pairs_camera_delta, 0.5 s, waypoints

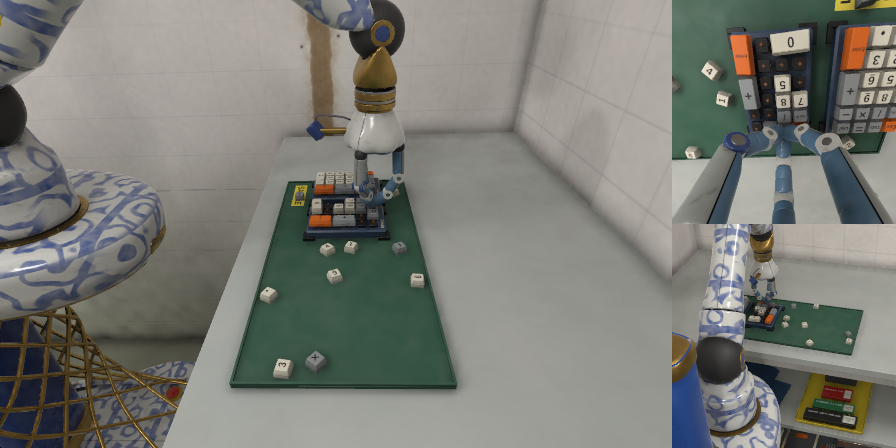R 61 -45 653, 3 85 53, 57 -45 69, 0, tips 0 -8 146, 6 4 146, -7 4 146. Base. Camera 372, -3 -84 -54

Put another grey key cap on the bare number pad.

position x=-53 y=+97 z=-157 rotation rx=+0.0 ry=-3.6 rz=-2.2 grip=+26 thumb thumb_x=+0 thumb_y=-13 thumb_z=+0 index index_x=+12 index_y=+7 index_z=+1 middle middle_x=-11 middle_y=+7 middle_z=+1 | base forward=+0 left=+0 turn_left=+0.0
